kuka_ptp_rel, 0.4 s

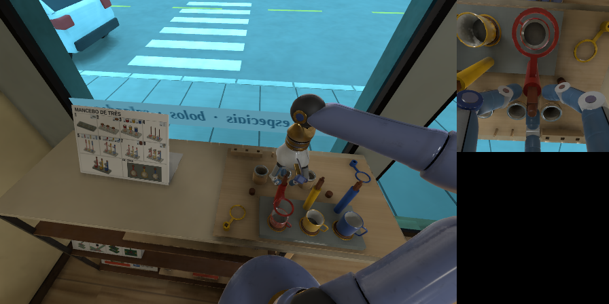R joints -114 -50 -74 115 -47 85 -10, 407 30 201, -1 0 -100, 45 89 -1, 28, tips 0 -23 145, 18 11 145, -18 11 145. Torso joints 572. Base. Camera 20 161 698, 69 9 -72, 12 -99 0

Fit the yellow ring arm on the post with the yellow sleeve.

PTP_REL {A1 0.10, A2 2.60, A3 5.45, A4 -5.37, A5 4.17, A6 5.75, A7 -1.38}
GRIP(35.7)
SET_thumb({thumb_x 0.0, thumb_y -1.2, thumb_z 1.0})
SET_index({index_x 3.0, index_y 1.3, index_z 1.0})
SET_middle({middle_x -2.9, middle_y 2.1, middle_z 1.1})
SET_torso({t1 1.2})
